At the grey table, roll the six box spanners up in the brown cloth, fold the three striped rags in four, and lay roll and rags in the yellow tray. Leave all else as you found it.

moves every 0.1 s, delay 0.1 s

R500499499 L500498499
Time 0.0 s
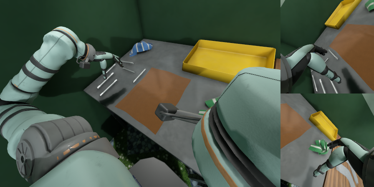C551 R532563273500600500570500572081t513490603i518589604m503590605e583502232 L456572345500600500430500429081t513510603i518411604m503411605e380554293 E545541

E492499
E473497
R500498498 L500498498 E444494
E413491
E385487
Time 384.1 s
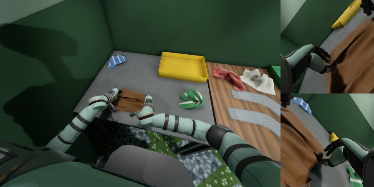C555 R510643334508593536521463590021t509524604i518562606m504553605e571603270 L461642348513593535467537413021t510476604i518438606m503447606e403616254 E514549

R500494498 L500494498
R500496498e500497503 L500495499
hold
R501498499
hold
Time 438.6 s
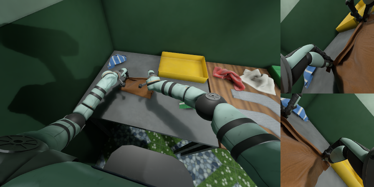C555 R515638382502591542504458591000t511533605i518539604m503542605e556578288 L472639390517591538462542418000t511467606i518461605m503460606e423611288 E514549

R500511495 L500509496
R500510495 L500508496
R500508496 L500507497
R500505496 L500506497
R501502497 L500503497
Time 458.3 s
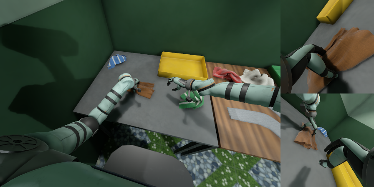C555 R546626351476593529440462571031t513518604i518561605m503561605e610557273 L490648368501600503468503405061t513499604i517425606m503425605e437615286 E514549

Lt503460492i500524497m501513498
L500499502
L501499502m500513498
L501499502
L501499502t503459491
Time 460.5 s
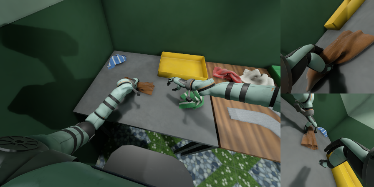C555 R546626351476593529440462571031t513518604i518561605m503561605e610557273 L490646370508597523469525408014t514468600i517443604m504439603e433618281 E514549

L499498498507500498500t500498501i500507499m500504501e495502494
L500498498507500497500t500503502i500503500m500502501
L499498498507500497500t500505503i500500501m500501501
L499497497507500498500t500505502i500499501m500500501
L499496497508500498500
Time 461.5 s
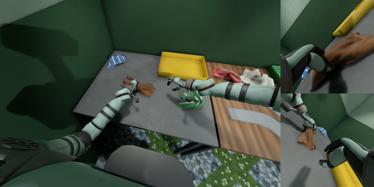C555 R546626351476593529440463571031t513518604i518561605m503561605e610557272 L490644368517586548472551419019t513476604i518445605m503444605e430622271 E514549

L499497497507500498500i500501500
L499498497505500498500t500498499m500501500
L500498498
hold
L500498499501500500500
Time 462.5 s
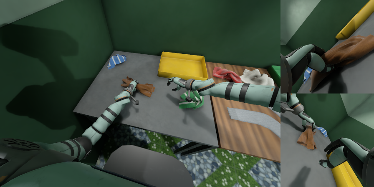C555 R546626351476593529440462571031t513518604i518561605m503561605e610557272 L490644368519581556473559424019t512476604i518445605m503445605e431623266 E514549

L500497499
L500495500
L500492500499500500500
L500491500498500500500
L500491500
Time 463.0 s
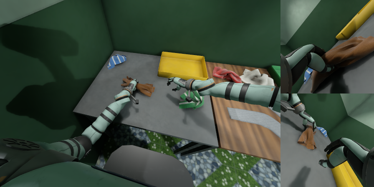C555 R546626351476593529440463571031t513518604i518561605m503561605e610557272 L490642368519582555473558423019t512477604i518445605m503445605e431623267 E514549

L500491500499500500500m500501500
L500490500498500501500
L500489500498499501500e497497509
L500488502498499501500e498496510
L501487503497500501500
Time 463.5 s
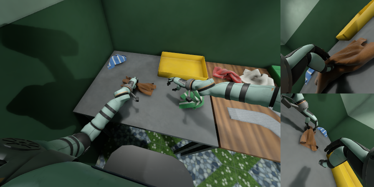C555 R546626351476593529440462571031t513518604i518561605m503561605e610557272 L490637369518584552473555421017t512475604i518445605m503445605e429622270 E514549

L501487503497499501500t500504500i500497500m500497500
L500487504497499501500t500510500i500492500m500491500
L500486503496500501500t500511500i500490500m500490500
L501486503497500501500
L501489502498499501500
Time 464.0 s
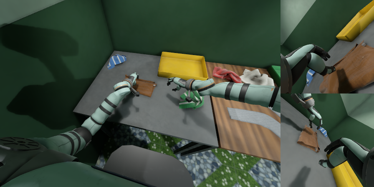C555 R546626351476593529440462571031t513518604i518561605m503561605e610557272 L490630371515587546473549417036t512485604i518436605m503436605e430619277 E514549

L500492501498499501500
L500495500
hold
hold
B501500500
B509500500
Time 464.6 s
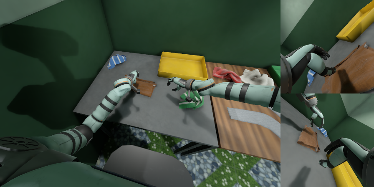C555 R546626351476593529440462571031t513518604i518561605m503561605e610557273 L491629372514588545473547416039t512486604i518435605m503435605e431619278 E514549

B522500500
B535500500
B543500500
B544500500
B538500500
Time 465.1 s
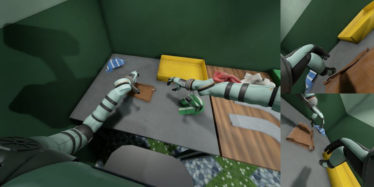C554 R550623354476593529440462571031t513518604i518561605m503561605e614554276 L494625374514588545474547416039t512486604i518435605m503435605e436616281 E514549

B525500500
B510500500
hold
hold
hold
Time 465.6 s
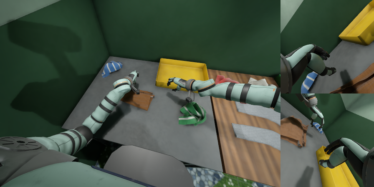C555 R545625348476593529440462570031t513518604i518561605m503561605e611557271 L490628369514588545474547416039t512486604i518435605m503435605e431619275 E514549

hold
hold
hold
R500497497
hold
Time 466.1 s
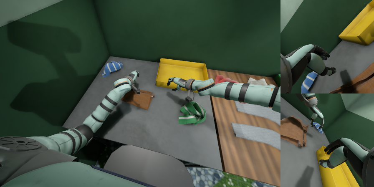C554 R543620350476593528440463571031t513518604i518561605m503561605e607551271 L488622371514588544473547416039t512486604i518435605m503435605e428612276 E514549

hold
R498500500499501501500t500496500i500503500m500503500 L498499500499500500500t500497500i500503500m500503500
R496502501499503503500t500494500i500506500m500506500 L497500501498501501500t500495500i500505500m500505500
R494504500498506505500 L495500500497501501500t500499500i500501500m500499500
R491505499497509507500 L492499500496502502500t501491499i500505499m500502499
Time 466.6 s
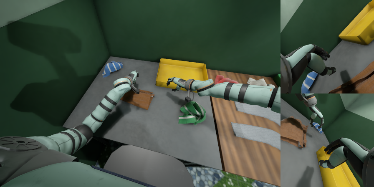C554 R542620350474592528444462573038t513514604i518565605m503565606e607554271 L487623371514589543472545415032t512483604i518438605m503438605e427612278 E514549

R489506499496510509500 L490499500495502502500t500499500i500502500m500502500
R487507500496511510500 L489500500494502502500t501495500i500504500
R487508500496511510500 L490501501493502503500t501487497i500510498m500505499
R487508500496511511500 L490501501493502503500t500499500i500501500m500501500
R488508500496511510500 L490500500494502502500t499505501i500496501
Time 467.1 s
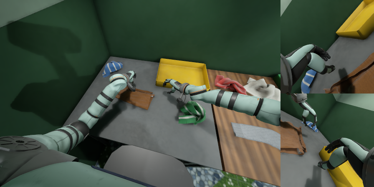C554 R536624350464589527465460585042t513512604i518567605m503567605e605565269 L482623371511594533467535412022t513477604i518443605m503440605e424609281 E514549

R488508500496511510500 L489500501494502502500m500498501
R487508500496511510500 L489500501493502503500
R488508500496512510500 L490500500494502503500i500499500
R488508500496512510500 L490501500494503502500
R488508499497510510500 L490500501494503502500
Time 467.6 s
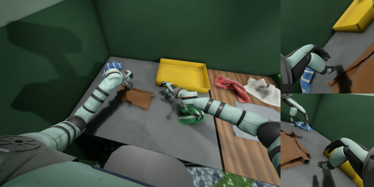C554 R529630351453584529492464593042t513512604i518567605m503567605e599581265 L476625372507597521462522410029t512481604i518440606m503440605e420606285 E514549

R489508500497509508500 L490500501493502503500
R491509500498507506500 L490501500493502503500
R493509500499504504500 L490500501494502502500
R494509500 L490500501494502502500
R495509499500501500500 L490500500494502503500
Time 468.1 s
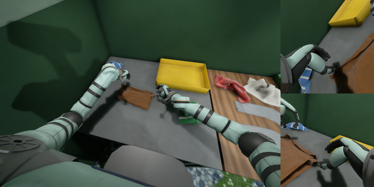C554 R523635352446578532510469594042t513512604i518567605m503567605e591593261 L470626372504600509457509410029t512482605i518440605m503440605e417602290 E514549

R497507499 L492499500495502502500
R498505500 L495499500497501501500
R499503500 L497500499498500501500
R499500499 L498499499499500501500
hold
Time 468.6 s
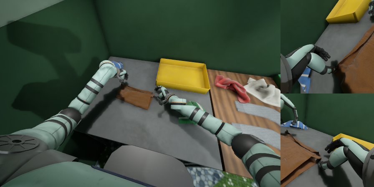C554 R521640352446578532511469594042t513512604i518567605m503567605e588596260 L466627373500600500455500411029t512482605i518440605m503440605e416600292 E514549

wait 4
R501498499 L501499499
hold
L501498499
hold
hold
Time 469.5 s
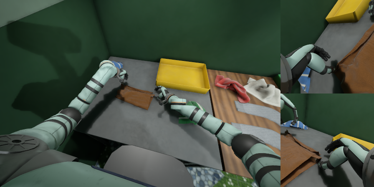C554 R521639352446578532511469594042t513512604i518567605m503567605e588596260 L466627373500600500455500411029t512482605i518440605m503440605e416600292 E514549

R498499499
R495499500
R493498501
R492498502
R492498501e494498506
R492498501
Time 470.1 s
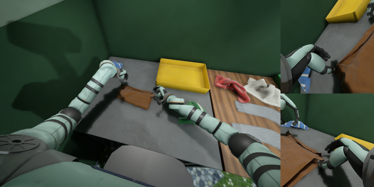C554 R518640353446578532511469594042t513512604i518567605m503567605e585596261 L466627373500600500455500411029t512482605i518440605m503440605e416600292 E514549

R492498502
R492498502
R491498501
R492498501
R493498501
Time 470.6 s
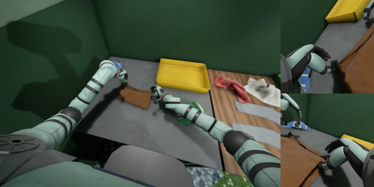C554 R514640354446578532511469594042t513512604i518567605m503567605e582596264 L466627373500600500455500411029t512482605i518440605m503440605e416600292 E514549

R494498501
hold
hold
hold
R504498498t500506500i500495500m500495500
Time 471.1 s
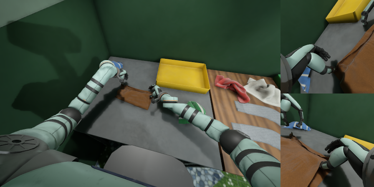C554 R511639355446578532511469594042t513512604i518567605m503567605e580597264 L466627373500600500455500411029t512482605i518440605m503440605e416600292 E514549

R508497497
R511496496i500495500m500495500
R513495496500501499500t500503500m500498500
R509491498498502494500t501512498i500492499m500496499
R504488502497502489500t500501500i500499500m500499500
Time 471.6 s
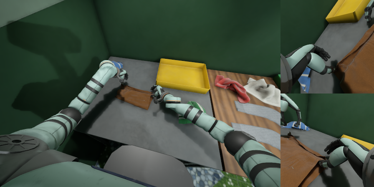C554 R515638354447578532512469594032t513517604i518561605m503562605e583596263 L467627373500600500455500411029t512482605i518440605m503440605e416600292 E514549

R498487504496503486500t500508499i500494499m500495499e498481520
R495488505496503484500t499495501i500503500m500501500
R492492507496503484500m500501500
R488496507496504484500
R486499507496503484500
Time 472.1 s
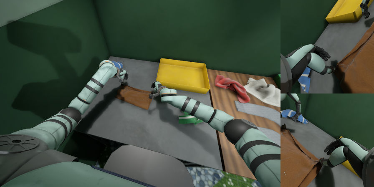C554 R515634357471591528509473596026t513521604i518559605m503560605e581588272 L466627373500600500455500411029t512482605i518440605m503440605e416600292 E514549

R486500508495503484500
R488501508496503486500
R490502506497503488500
R494504503498502493500e480493507
R498506500500500497500
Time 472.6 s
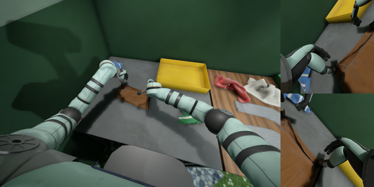C554 R509635361499598521508479597029t512518604i518560605m503560605e563584280 L467627373500600500455500411029t512482605i518440605m503440605e416600292 E514549

R501507499
R501507498500500500500
R501506499
R500505500
hold
